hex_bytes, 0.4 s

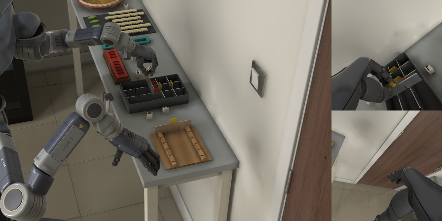R -72 1104 1153, 0 100 0, 99 0 -10, 96, tips 15 -12 123, 21 106 124, 4 106 125, -13 107 122, -28 104 102. L -51 1220 1791, 11 99 8, -95 13 -30, 0, tips 15 -40 124, 24 -54 125, 7 -54 125, -9 -41 59, -20 -37 57. Base. Camera 1350, 1 62 79, 100 -1 0

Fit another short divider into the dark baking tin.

8008008008008008000008008008008008008008008008008008008008008008008368198BE83671F7EFFFF800800800800800800800800800800800800800800800800800800
